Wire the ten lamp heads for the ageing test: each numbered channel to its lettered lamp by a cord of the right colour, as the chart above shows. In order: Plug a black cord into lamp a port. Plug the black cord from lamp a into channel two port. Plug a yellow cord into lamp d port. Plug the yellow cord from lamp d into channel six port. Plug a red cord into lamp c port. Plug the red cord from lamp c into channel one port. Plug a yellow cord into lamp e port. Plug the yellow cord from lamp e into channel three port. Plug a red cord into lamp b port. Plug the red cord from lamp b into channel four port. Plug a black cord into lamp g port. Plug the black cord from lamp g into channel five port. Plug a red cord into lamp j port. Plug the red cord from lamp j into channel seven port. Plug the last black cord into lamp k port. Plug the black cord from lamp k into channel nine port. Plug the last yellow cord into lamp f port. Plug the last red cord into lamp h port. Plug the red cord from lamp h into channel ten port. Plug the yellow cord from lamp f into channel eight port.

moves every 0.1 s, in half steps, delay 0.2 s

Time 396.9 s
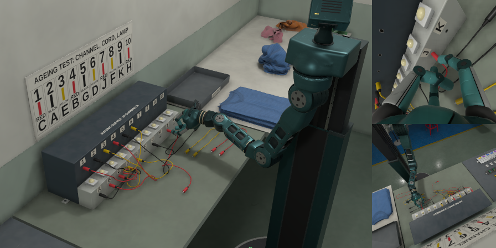C532 R495787700433566534558576469027t500529606i516509652m484509653e587769625

R553470417490462473500
R543490427491466476500
R529498449493476482500
R513502472497486490500
hold
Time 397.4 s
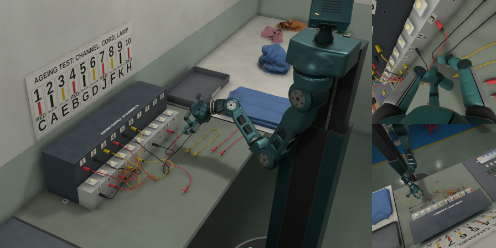C532 R507777682440579512577561482027t500529606i516509652m484509653e591770624

hold
R500500500
R500498500
R500490500e499490502
R500472500e500472500
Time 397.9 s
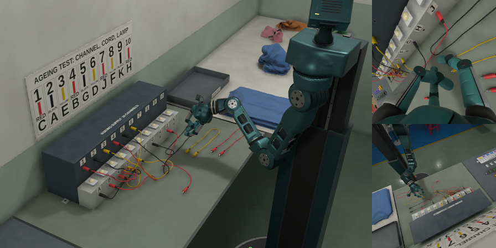C532 R508778679442581509579559485027t500529606i516509652m484509652e591770624

R500456500e499458502
R500448500e498454503
R500448500e498456503
R500454500e499456502
R500468500e502458497
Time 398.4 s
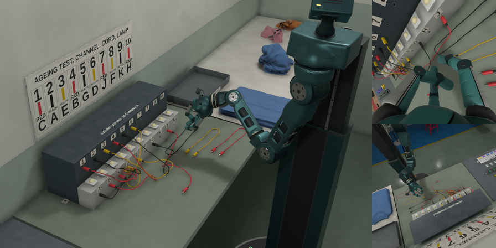C532 R508768679442581509579559485027t500529606i516509652m484509652e591763624

R500486500e504474495
hold
hold
hold
hold
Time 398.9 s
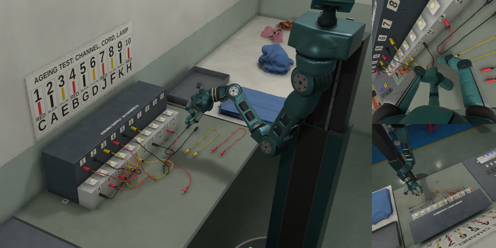C532 R508763679442581509579559485027t500529606i516509652m484509653e591755624

B502500500
B510500500
B525500500
B541500499
B552500499
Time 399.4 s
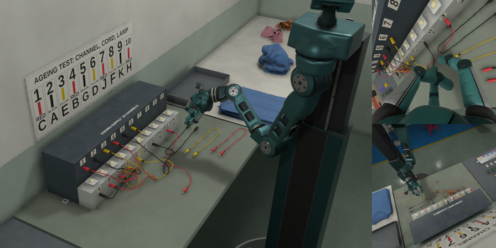C532 R507763678441581509579559485027t500529606i516509652m484509652e590755623

B554500499
B548500499
B536500499
B519500499
hold
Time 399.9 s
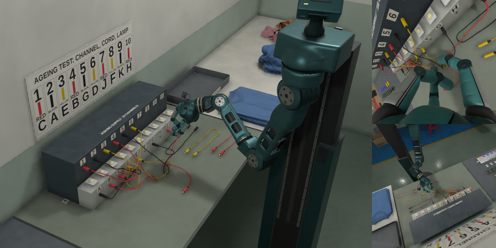C532 R491763656442581509579559485027t500529606i516509652m484509653e577755603

hold
hold
hold
hold
R504508488501492498500 B500500500
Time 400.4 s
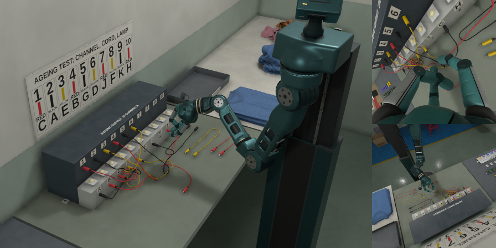C532 R491763656441581509579559485027t500529606i516509652m484509652e574755599

R514518478500482497500
R526532462499468494500
R535544447499454494500
R543556430500440493500
R547566421503432492500
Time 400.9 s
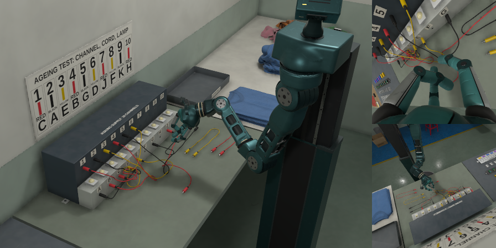C532 R494767649443582500582557498027t500529606i516509652m484509652e575756599

R549574415504428491500
R548578416504430491500
R543572423503436492500
R537562435502446494500
R528544453502460494500
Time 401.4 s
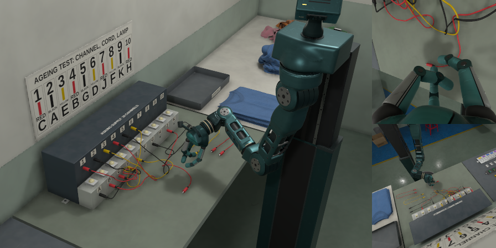C532 R507785628457586473572551547027t500529606i516509652m484509653e578757597

R517528470502474497500
R509514484501486498500
hold
R501502498
hold
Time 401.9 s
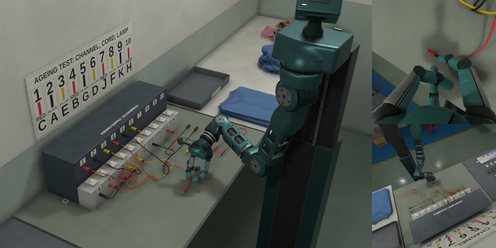C532 R512794619467588465559548565027t500529606i516509652m484509653e578757596

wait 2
R495508496500490500500
R489520492500480500500
R483530490500474500500
R481534488498474499500
R487532490500482500500
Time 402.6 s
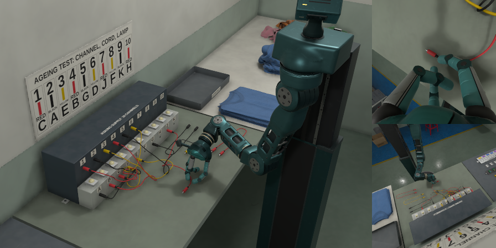C532 R511796618470588463554548569027t500529606i516509652m484509653e576756598

R493528492501492498500
R499518494
hold
R500512497500500500500i501501501m499501501
Ri502501502m498501502
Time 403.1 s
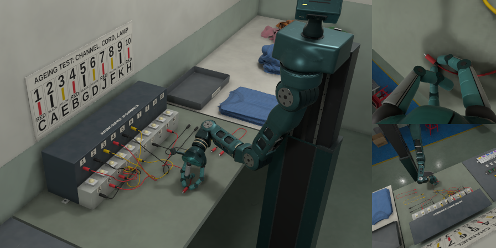C532 R509802616475588459545548575026t500529606i515509652m485509652e571754601

Ri502501503
Ri492495500m508495500
R500512497i483490490m517490490
Ri485491490m515491490
Rm511494492
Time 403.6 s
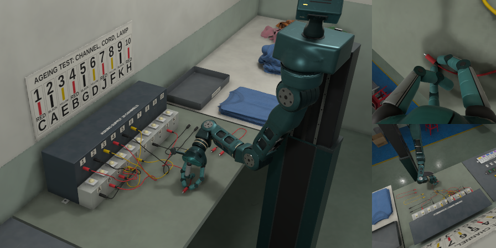C532 R509802616475588459545548576025t500529606i514508653m486508652e571754601

Ri492495494m509495494
Ri492495495
Rt500500499
Rt500500498m510494494
Ri493496496m510494493
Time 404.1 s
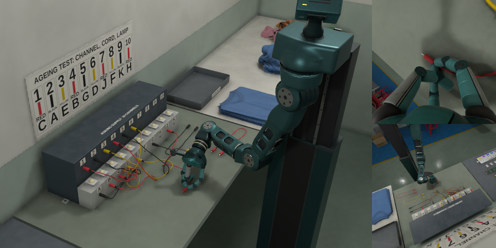C532 R509803616475588459545548575015t500529606i508505649m492504649e571754601

hold
hold
hold
R500498500
R500496500
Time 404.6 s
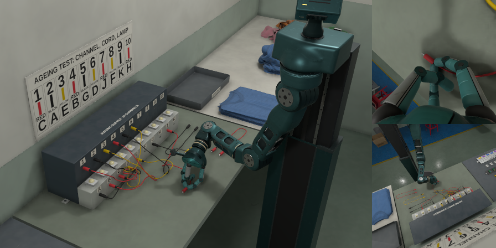C532 R509803616475588459545548575015t500529604i508505649m493504648e571754601

R500496500
R500492500t500500502i490495494
R499478502500502500500t500500499i489494493
R494460508500506500500i488493492
R483440530500522500500i487493491
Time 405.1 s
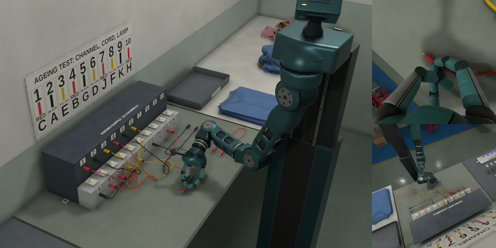C532 R509803616476588459545548575014t500529605i508505649m494504648e572754601

R471424556500540500500i487492491
R458416579500560500500t500500501m510494493
R447416593500572500500
R445422599500576500500
R443428602499578502500
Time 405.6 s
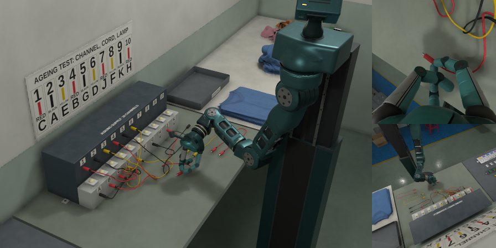C532 R503787626466588467563547561014t500529604i507504648m493504648e572754603

R441438601502580501500
R440450603502580501500
R440460603502578501500
R441468601502578501500
R439476594503570500500
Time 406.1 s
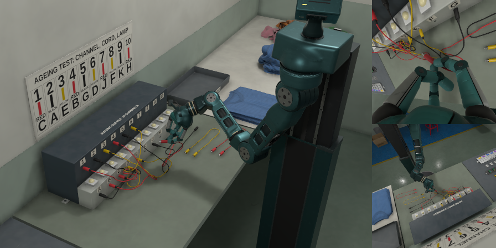C532 R488770653453588495588547507014t500529605i507504648m493504648e568751608

R439482584503560500500
R445492563503538500500
R455502539503520500500
R473506520
R490504507
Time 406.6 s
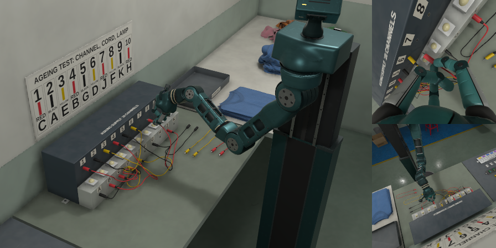C532 R473763676457588520578548460014t500529604i507504648m493504648e555743613

R499502502503500500500
hold
hold
hold
hold
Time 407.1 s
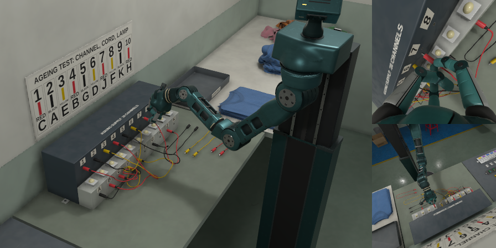C532 R469764679458588522577548458014t500529605i507504648m493504648e553741614

R500502500500500497500
R493502502494500491500
R486504505490502483500
R485512506490502483500
R488524506494500488500
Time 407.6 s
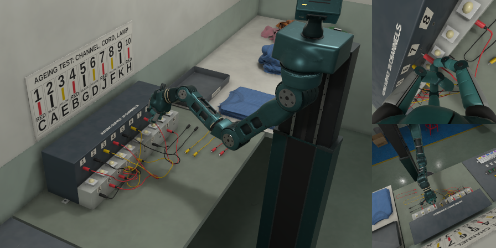C532 R469765679460589521579545458014t500529604i507504648m493504648e551740615

R491518506
R491506506
R491498506500500500500
R489498504
hold
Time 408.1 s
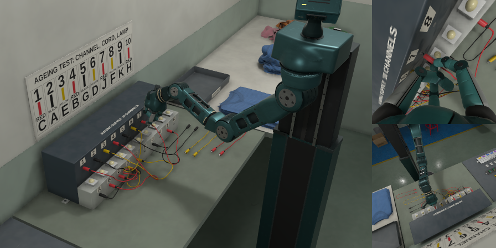C532 R466768680468593517582536456014t500529605i507504648m493504648e546734619

hold
hold
R499500502508500513500
R500500500515500526500
R504500498521500541500
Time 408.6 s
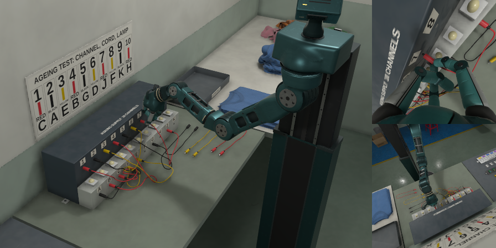C532 R465768681469593517582536455014t500529604i507504648m493504648e545733619

R505498496525500549500
R505498496525500546500
R504498498519500537500
R498500503514500525500t500500499
R491502508506502515500
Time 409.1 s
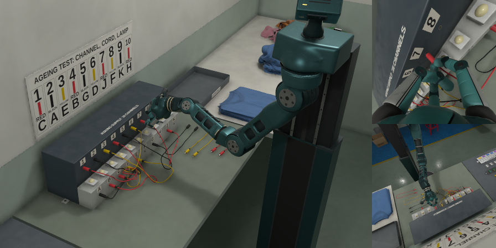C532 R465768680441574531566567465014t500529605i507504648m493504648e557746610

R484498511
R479496512t500500501
R478498509
R485500506
R497498500502500501500
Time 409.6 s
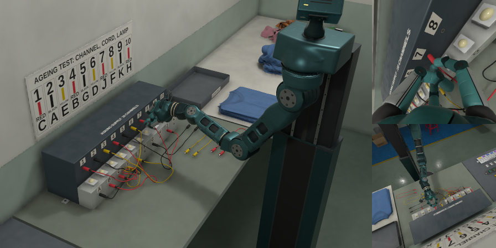C532 R464768681433565536557576468015t500529604i507504648m492505648e559747609

R505498496
R506498495
hold
hold
hold
